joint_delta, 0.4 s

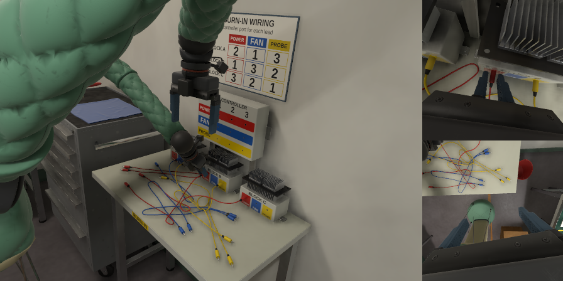R joints -18 136 33 132 128 -67 44, 530 -233 1220, 0 0 -100, 20 -98 0, 110. L joints 100 25 -127 104 -131 55 -79, 838 55 846, 57 1 -82, 2 -100 0, 20. Torso joints 682. Base. Camera 69 -782 1476, 64 66 -39, 74 -67 6

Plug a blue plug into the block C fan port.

R500500500500500500500500 L544503504559514481453500 B500500500
